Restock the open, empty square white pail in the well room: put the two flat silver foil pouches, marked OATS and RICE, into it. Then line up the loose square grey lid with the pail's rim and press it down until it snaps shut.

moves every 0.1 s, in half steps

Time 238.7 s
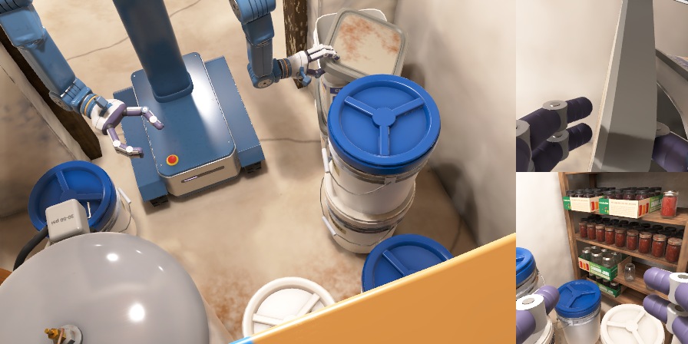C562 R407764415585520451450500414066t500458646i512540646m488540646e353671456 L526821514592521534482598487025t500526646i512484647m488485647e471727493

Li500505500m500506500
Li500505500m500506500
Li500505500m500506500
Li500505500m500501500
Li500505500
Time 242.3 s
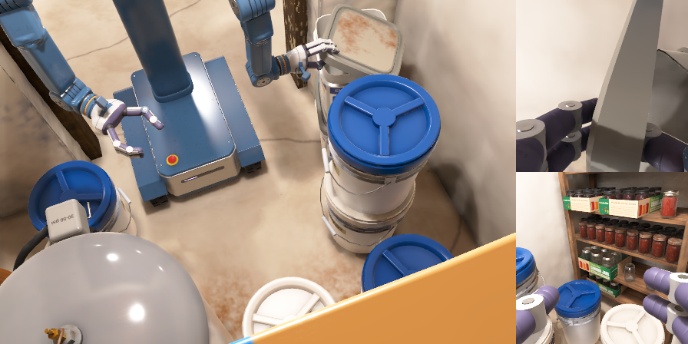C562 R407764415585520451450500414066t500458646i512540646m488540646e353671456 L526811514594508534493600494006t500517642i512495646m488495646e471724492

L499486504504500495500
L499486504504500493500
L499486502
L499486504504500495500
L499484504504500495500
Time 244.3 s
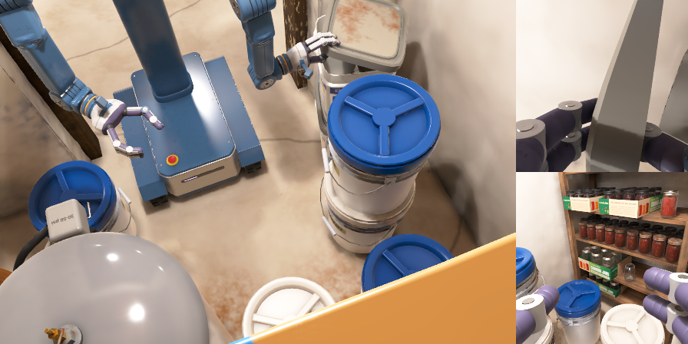C562 R407764415585520451450500414066t500458646i512540646m488540646e353671456 L526803516592495540505600502006t500517642i512495646m488495646e472725493

L506508513497484497500
L506508513497484497500
L506508513497486497500
L505506510497486497500
L504506512499486497500
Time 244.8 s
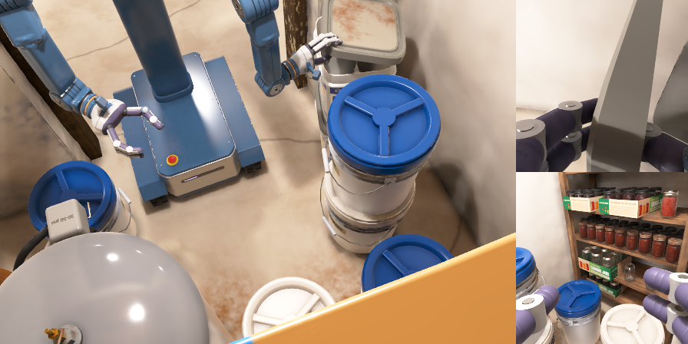C562 R407764415585520451450500414066t500458646i512540646m488540646e353671456 L528806518585495552507600499006t500518643i512495645m488495646e473728494

L504508512499484497500
L506508513497484497500
L506506513497484497500
L506506513498486495500
L504506512499486496500
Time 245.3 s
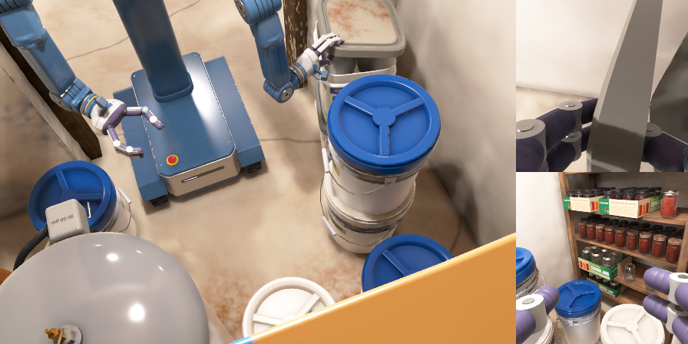C562 R407764415585520451450500414066t500458646i512540646m488540646e353671456 L530809521576494565510599497006t500518643i512495645m488495646e474732496

L503504510
hold
L499496504500500500500
hold
hold
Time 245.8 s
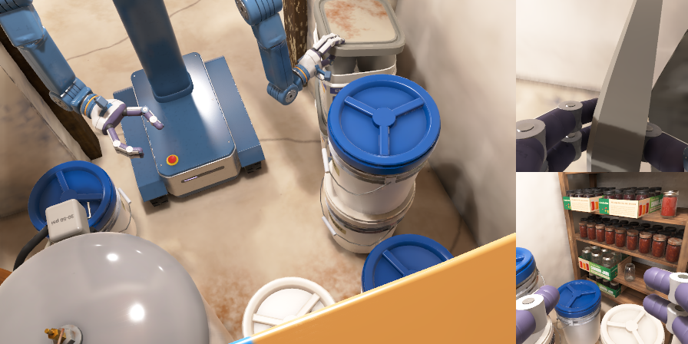C562 R407764415585520451450500414066t500458646i512540646m488540646e353671456 L530810522573495568510599497006t500518643i512495645m488495646e475733497

L499506504
L499518504
L497522503500502500500t500480493
L497518501
L497516501
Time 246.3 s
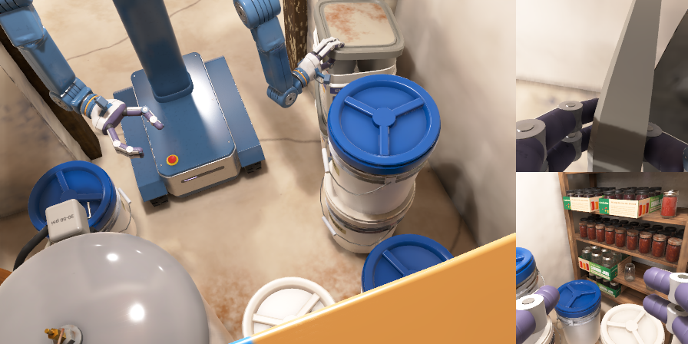C562 R407764415585520451450500414066t500458646i512540646m488540646e353671456 L530814522573495568510599496006t500518643i512496645m488495646e473737498

L497514501
L497514503
L497512501
L496512501500502500500
L496510499499502502500
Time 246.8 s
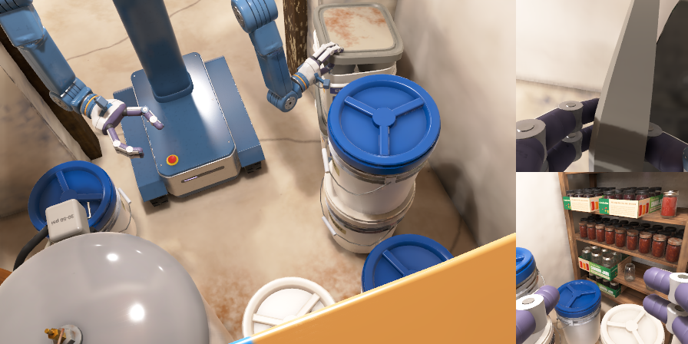C562 R407764415585520451450500414066t500458646i512540646m488540646e353671456 L530819521573495568510599496006t500518643i512496645m488495646e472742500

L496512501499500504500
L494512498497500503500
L494510498497500503500
L494510498496500505500t500484495i500519488m500521487
L496506501t500494498i500507496m500508496
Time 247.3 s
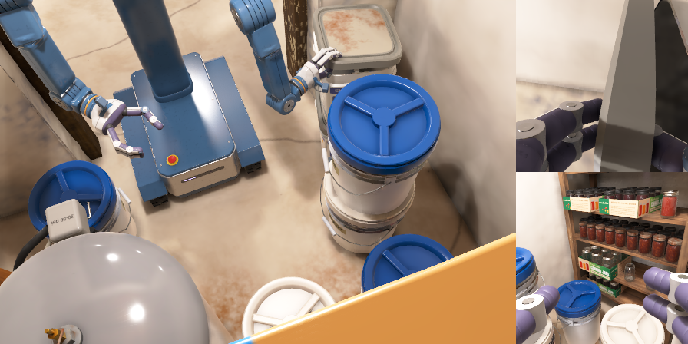C562 R407764415585520451450500414066t500458646i512540646m488540646e353671456 L529823520574499568507600494006t500519644i512496645m488496646e470744500

L497500503497500503500t500501500i500499500m500499500
L499496504t500503500i500497500m500497500
L501496504497500503500t500504500i500495500m500495500
L501496504494500504500t500513501i500478501m500478500
L501494504494500506500t500515501i500480501m500480500
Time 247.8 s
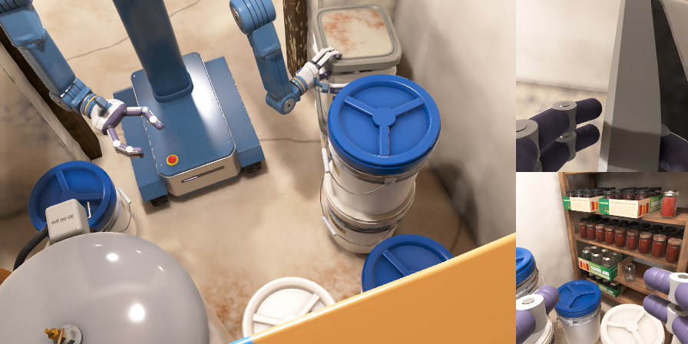C562 R407764415585520451450500414066t500458646i512540646m488540646e353671456 L529824520573503568504600492016t500524644i512492645m488491646e471743499

L501494504491500508500t500515501i500486501m500486500
L501494504490500509500t500510500
L502494505490500511500
L502494505490500511500t500502500i500499500
L502496507490500511500t500499500
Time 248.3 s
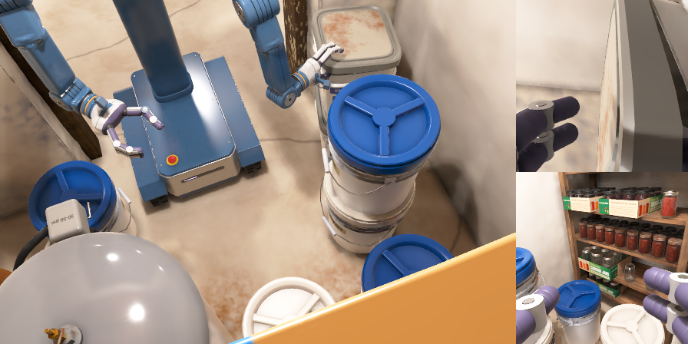C562 R407764415585520451450500414066t500458646i512540646m488540646e353672456 L529824520573514567496599484051t500542645i512474646m488474646e474735497

L500496506487500513500t500497500
L501494504487500513500t500495501
L501494504490500511500t500495501
L501496504494500506500t500495500
Lt500496500
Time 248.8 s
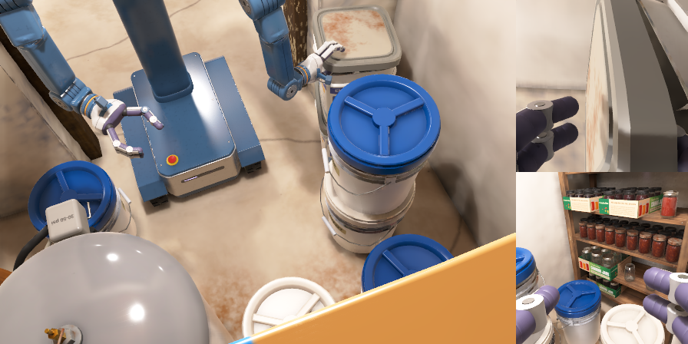C562 R407764415585520451450500414066t500458646i512540646m488540646e353671456 L529824520571528565486596475048t500538646i512474646m488474646e477727496

Lt500496500
hold
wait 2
L499494504
hold
Lt500500499
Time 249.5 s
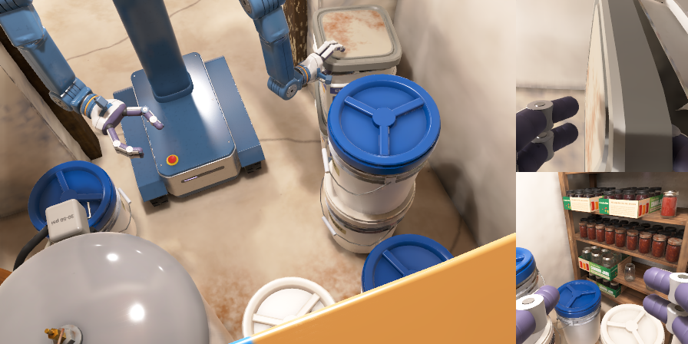C562 R407764415585520451450500414066t500458646i512540646m488540646e353671456 L529824520571528565485595474044t500535645i512474646m488474646e477727496

hold
hold
Lt500501500
hold
hold
hold
hold
hold
hold
hold
Lt500500501
hold
hold
Lt500499500
hold
hold
hold
Lt500499499
hold
hold
Lt500499500
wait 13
L498498499
L495498496
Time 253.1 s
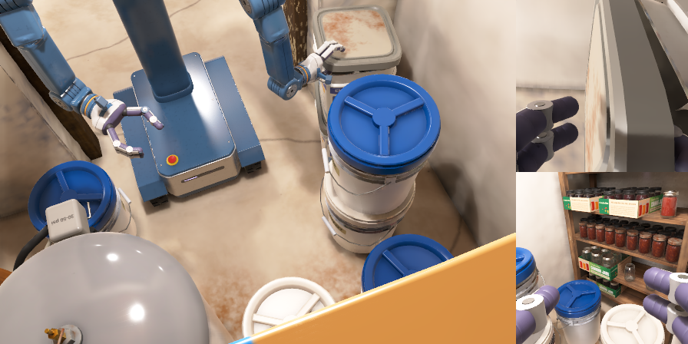C562 R407764415585520451450500414066t500458646i512540646m488540646e353671456 L529824520571528565485595474044t500535645i512474646m488474646e477727496

L493498496t500500501
L493496496
L493496496
L494498494
L494498494t500500499
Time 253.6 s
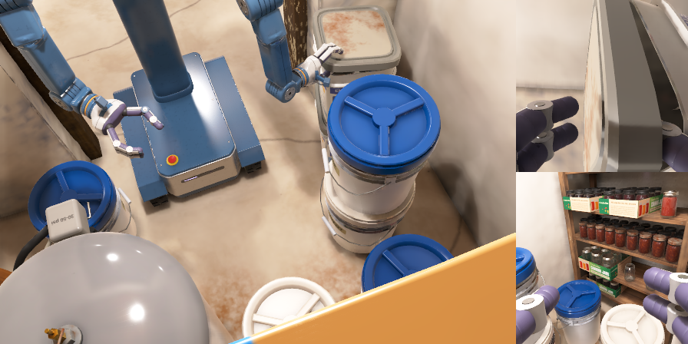C562 R407764415585520451450500414066t500458646i512540646m488540646e353671456 L528824518571528565485595474045t500536646i512474646m488474646e475727495

L493498496
L493498496
L493498496
L493498496t500499499
L493498496t500498500
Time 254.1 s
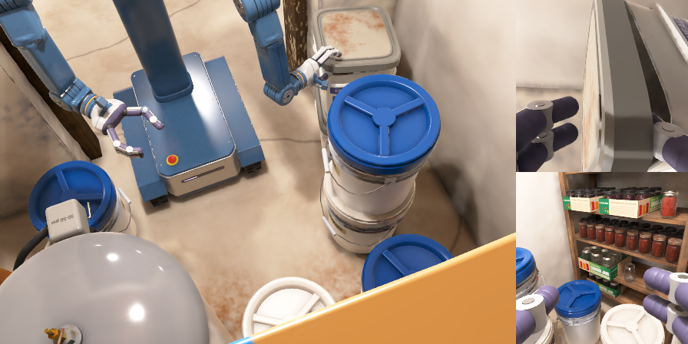C562 R407764415585520451450500414066t500458646i512540646m488540646e353671456 L526824516571528565485595474046t500536645i512474646m488474646e474728494

L493498496
L493498496
L494496498
L497496501
hold
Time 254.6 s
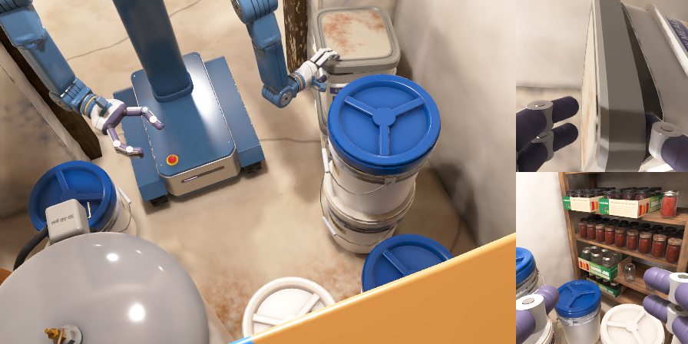C562 R407764415585520451450500414066t500458646i512540646m488540646e353671456 L525825514571528565485595474045t500535646i512474646m488474646e472728494

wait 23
Lt500500499
hold
hold
Lt500499500
hold
hold
hold
hold
hold
Lt500499501
hold
hold
Lt500498500
hold
hold
hold
hold
hold
hold
Lt500499499
hold
hold
hold
hold
hold
hold
hold
hold
hold
hold
hold
Lt500500501
hold
hold
hold
Lt500499499
hold
hold
hold
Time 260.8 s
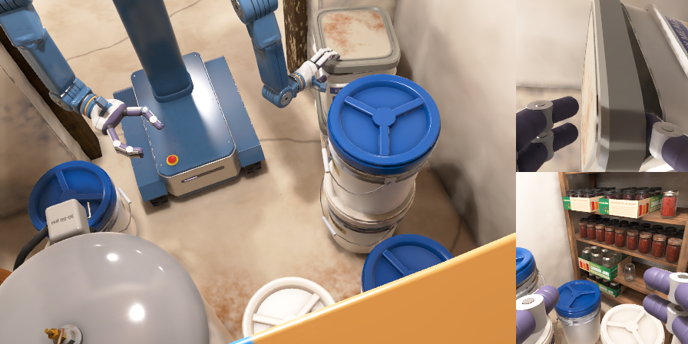C562 R407764415585520451450500414066t500458646i512540646m488540646e353671456 L525825514571528565485595474045t500535645i512474646m488474646e472728494

hold
hold
Lt500498500
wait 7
L500500500
L501504498t500499500
L501506498t500500499
L499506497t500500499
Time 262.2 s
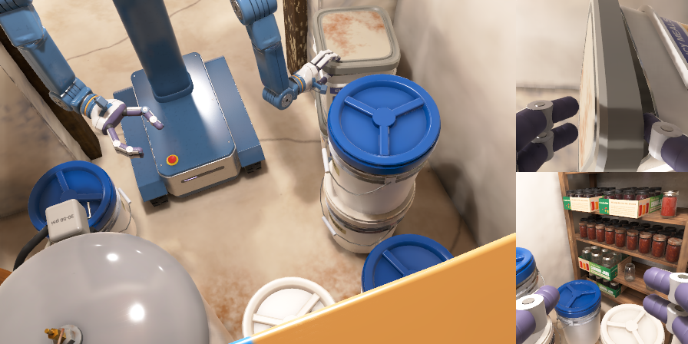C562 R407764415585520451450500414066t500458646i512540646m488540646e353671456 L526826513571528565485595474045t500535645i512474646m488474646e472730494

L496508499t500500499
L496508499t500500501
L498508499t500499501
L498508499
L497510501
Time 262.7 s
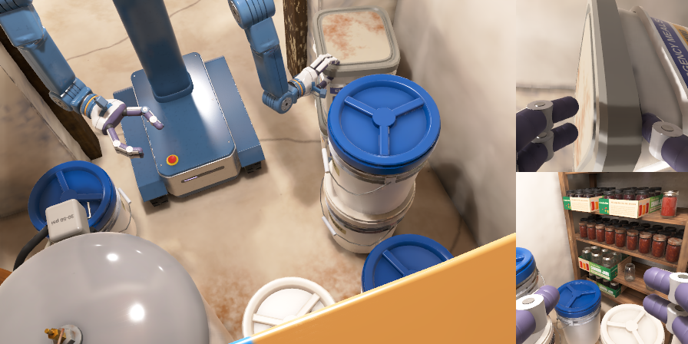C562 R407764415585520451450500414066t500458646i512540646m488540646e353671456 L525829512571528565485595474045t500536646i512474646m488474646e471733495

L496512501
L497512501
L497510501
L496508501
L494508498
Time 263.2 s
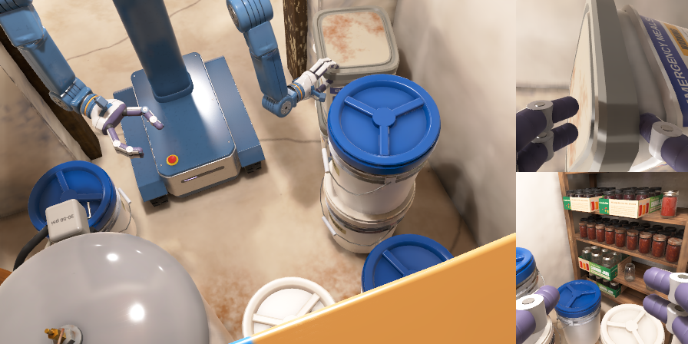C562 R407764415585520451450500414066t500458646i512540646m488540646e353671456 L524833511571528565485595474045t500536646i512474646m488474646e469738496

L491504495
L489496490
L486486487
L486476485
L491460490t500498499
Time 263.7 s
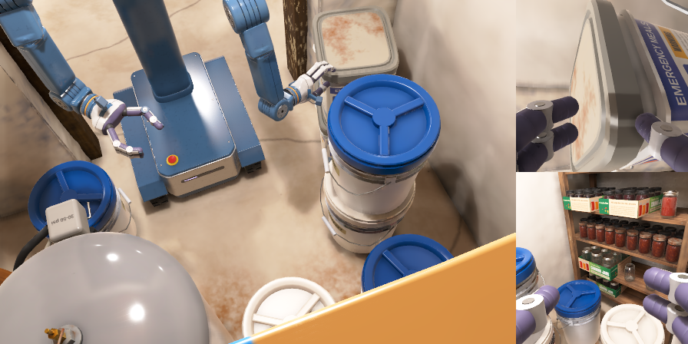C562 R407764415585520451450500414066t500458646i512540646m488540646e353671456 L522831507571529565485595474044t500535646i512474646m488474646e467737495

L494448498t500496499
L499448502t500493500
L499458502
L501476504
hold
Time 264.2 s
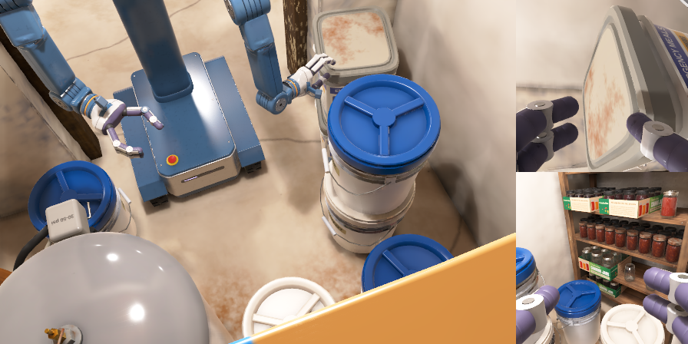C562 R407764415585519451450500414066t500458646i512540646m488540646e353672456 L521822507571529565485595474038t500528645i512474646m488474646e468726491

L501496504
L499496504
L499494504t500495500i500505500m500504500
L501480509497498503500
L504464514496496507500t500495500m500504500
L509456529491490514500t500495500i500505500m500504500
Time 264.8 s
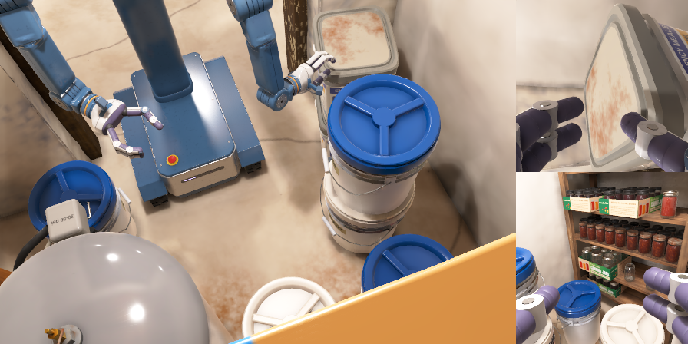C562 R407764415585520451450500414066t500458646i512540646m488540646e353671456 L522820507570530565484595473029t500524645i512478646m488477646e470721491

L510458544487484519500t500495500m500504500
L510466550483480524500t500495500i500505500m500504500
L508478549483480526500t500495500i500505500m500504500
L510490546482482528500t500495500i500505500m500504500
L513496542484482528500t500495500i500505500m500504500
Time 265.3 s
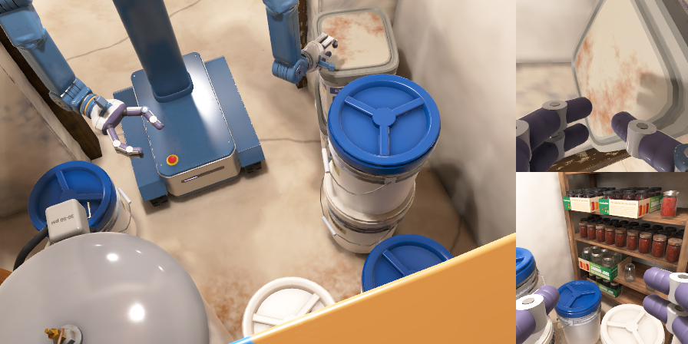C562 R407764415585519451450500414066t500458646i512540646m488540646e353672456 L524813518549554568469584456015t500515645i512485646m488483646e485702499

L521500543486484529500t500495500i500505500m500504500
L531504545484484528500t500495500i500505500m500504500
L540508550484486528500t500495500i500505500m500504500
L545508553484486528500t500495500i500505500m500504500
L550510559484486528500t500496500i500505500m500504500
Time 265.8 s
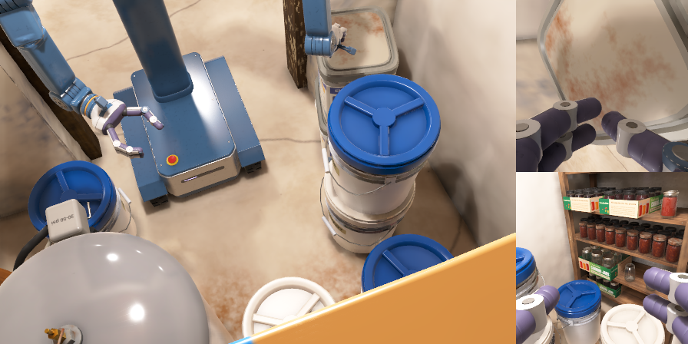C562 R407764415585519451450500414066t500458646i512540646m488540646e353672456 L530815528526572565457569441002t500508645i512491647m488488646e503696520

L549508561484486528500i500504500m500504500
L544510562483486526500m500504500
L539510560479486525500m500504500
L533514558477486524500t500497499i500503499m500501500
L527520551478488522500t500487493i500511495m500508496
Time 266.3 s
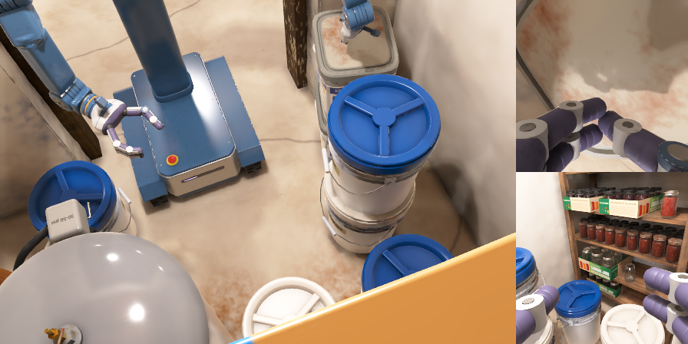C562 R407764415585520451450500414066t500458646i512540646m488540646e353672456 L541820541499585552452545425000t500506646i512495647m488494646e513699545

L522526541480490516500t500477486i500518490m500516491
L517530529483494511500t500476484i500520488m500518490
L511528518490498505500t500483490i500515492m500513494
L503524510496500501500t500490494i500510495m500507497
L497512508t500497498i500504498m500502499
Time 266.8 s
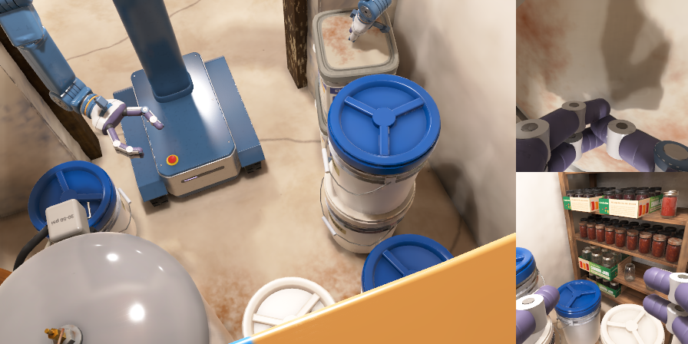C562 R407764415585520451450500414066t500458646i512540646m488540646e353671456 L546830547486591539452528417000t500500643i512498645m488496645e514707546

Lt500503501i500499501m500497501
hold
L496492507
Lt500501500
hold
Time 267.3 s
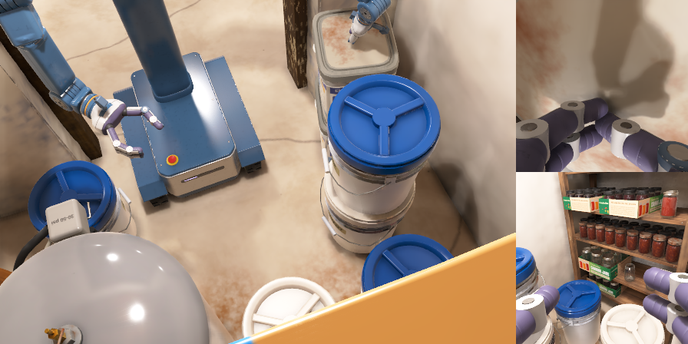C562 R407764415585520451450500414066t500458646i512540646m488540646e353671456 L546830547486591539452528417000t500504644i512496646m488494645e514708546

L498498506
L498502506
L496506505
L497508508
Li500501500m500501500
